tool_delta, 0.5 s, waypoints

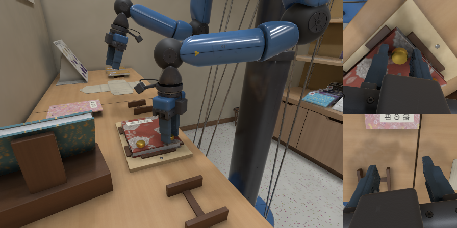R -250 127 817, -29 95 -11, -58 -8 81, 66. L -4 273 474, 0 100 0, -52 0 -86, 35. Base. Camera 323, 0 40 92, 100 0 0

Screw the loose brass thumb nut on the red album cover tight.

R500500500 L500500500500500460481 B500500500
